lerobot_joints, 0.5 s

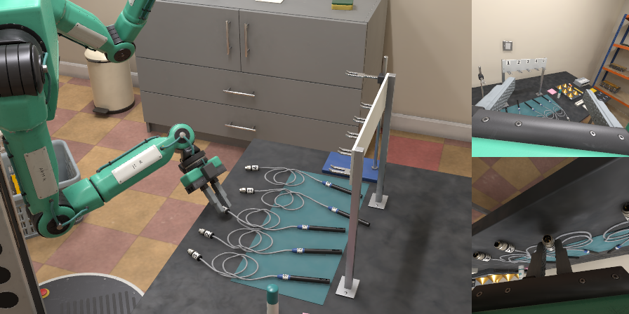R joints -2 -5 -20 107 -48 -91 69, 497 -213 32, 38 -59 -72, 84 54 1, 15. L joints 38 30 -5 122 -82 69 -18, 521 133 529, 25 -97 -7, -97 -25 2, 110. Torso joints 759. Camera 272 -1490 1052, 17 81 -56, 97 -23 -4
{"right_j1.pos": -2.4, "right_j2.pos": -5.2, "right_j3.pos": -19.9, "right_j4.pos": 106.6, "right_j5.pos": -48.4, "right_j6.pos": -91.1, "right_j7.pos": 69.3, "right_grip.pos": 13, "left_j1.pos": 37.9, "left_j2.pos": 30.1, "left_j3.pos": -5.1, "left_j4.pos": 122.5, "left_j5.pos": -82.0, "left_j6.pos": 68.7, "left_j7.pos": -18.4, "left_grip.pos": 100, "t1.pos": 759.5}

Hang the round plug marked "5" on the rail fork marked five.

{"right_j1.pos": 3.0, "right_j2.pos": 2.0, "right_j3.pos": -24.9, "right_j4.pos": 116.1, "right_j5.pos": -45.2, "right_j6.pos": -101.1, "right_j7.pos": 37.3, "right_grip.pos": 0, "left_j1.pos": 37.8, "left_j2.pos": 30.1, "left_j3.pos": -5.1, "left_j4.pos": 122.5, "left_j5.pos": -81.9, "left_j6.pos": 68.7, "left_j7.pos": -18.5, "left_grip.pos": 100, "t1.pos": 759.6}
